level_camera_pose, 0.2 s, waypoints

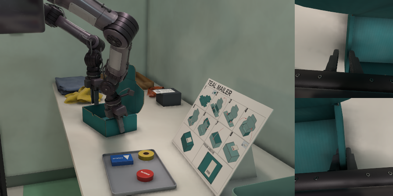R -109 513 1304, 20 97 14, 57 0 -82, 9. L -251 448 1499, 1 100 0, 55 0 -83, 23. Base. Camera 535, 0 27 96, 100 -1 0
R473628576520597514557500418009 L437612625501600500555500417023 B500500500

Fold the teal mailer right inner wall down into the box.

R473629577533592523557500418009 L437614625500600500555500417024
